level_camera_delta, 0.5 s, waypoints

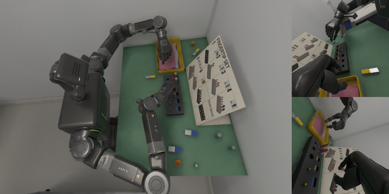R 59 709 374, 63 77 13, 24 -35 90, 9, tips 15 30 124, 15 64 125, 6 44 74, -10 40 66, -21 39 59. L -2 730 628, -11 98 -18, -30 14 94, 20, tips 14 -22 125, 15 -71 126, 6 -43 74, -10 -40 66, -22 -39 59. Base. Camera 846, -13 89 45, 99 14 0

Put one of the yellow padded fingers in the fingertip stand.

R549504405537522547501t500501500i500500500m500500500r500500499l500500500 L434551454513539522501t500500500i500501500m500500500r500500500l500500500 B500500500
